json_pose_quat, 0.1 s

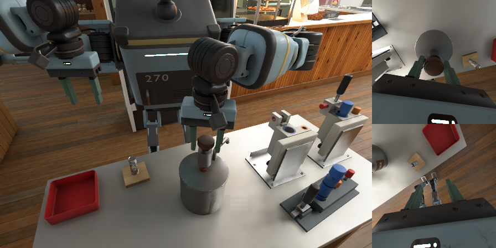R 362 -248 278, 0 1 -100, -16 -99 -1, 58. L 526 51 214, 0 0 -100, -31 -95 0, 48. Base. Camera 861 -51 538, -79 13 -60, 16 99 0
{"right": {"position": [0.362, -0.248, 0.278], "rotation": [0.004, -0.997, 0.078, -0.001], "gripper": 0.058}, "left": {"position": [0.526, 0.051, 0.214], "rotation": [0.002, -0.988, 0.154, -0.001], "gripper": 0.048}, "base": [0.000, 0.000, 0.000]}

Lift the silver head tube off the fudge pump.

{"right": {"position": [0.362, -0.248, 0.277]}, "left": {"rotation": [0.002, -0.987, 0.159, -0.001]}}
